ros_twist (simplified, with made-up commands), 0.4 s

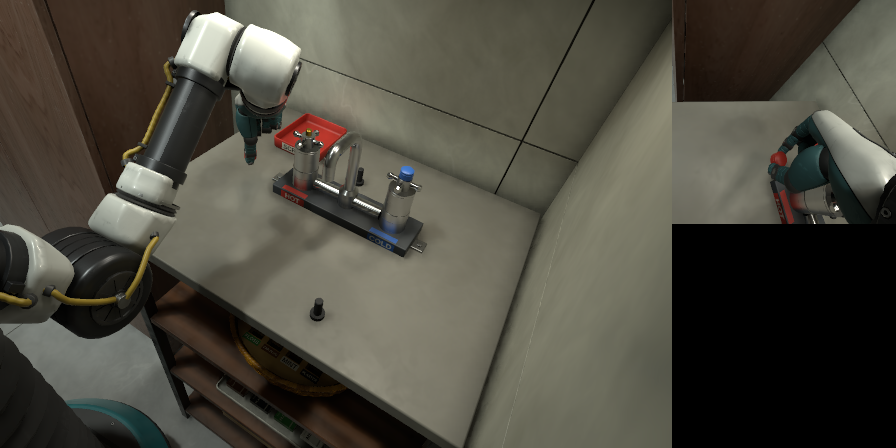R 553 -203 88, 0 0 -100, 77 64 0, 6, tips 19 32 125, 16 61 125, 7 45 62, -10 43 56, -22 41 51. Base. Camera 73 -540 500, 68 23 -70, 43 -90 11

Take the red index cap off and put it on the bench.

twist: {linear: {x: -0.013, y: 0.004, z: -0.127}, angular: {x: 0.00, y: 0.00, z: 0.00}}
gripper: {position: 0.000}
thumb: {thumb_x: -0.007, thumb_y: -0.005, thumb_z: 0.003}
index: {index_x: 0.000, index_y: 0.000, index_z: 0.000}
middle: {middle_x: 0.000, middle_y: 0.000, middle_z: 0.000}
ring: {ring_x: 0.000, ring_y: 0.000, ring_z: 0.000}
little: {little_x: 0.000, little_y: 0.000, little_z: 0.000}
cmd_vel: {linear: {x: 0.000, y: 0.000}, angular: {z: 0.000}}
